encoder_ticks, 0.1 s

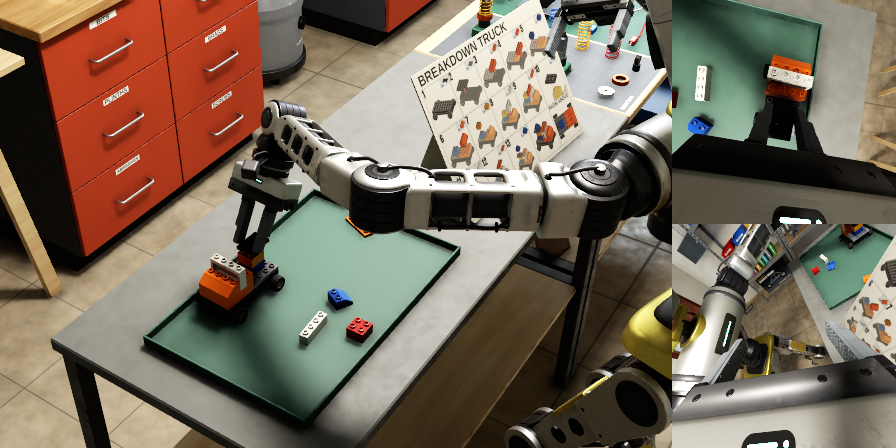R joints 69 39 -35 108 -48 89 -10, 325 -66 1171, -39 79 -48, 89 20 -40, 110. L joints 96 58 -103 70 -111 97 116, 482 527 945, -13 48 -87, 96 26 0, 31. Torso joints 390. Base. Camera -611 1185 1989, 62 -48 -62, -61 -79 -1
2834,2487,1649,3274,1502,3064,1930,110,3135,2705,881,2840,786,3153,3372,31,390,0,0,2048

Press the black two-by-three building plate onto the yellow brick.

2834,2487,1649,3274,1502,3064,1930,110,3133,2704,881,2839,786,3151,3373,18,390,0,0,2048
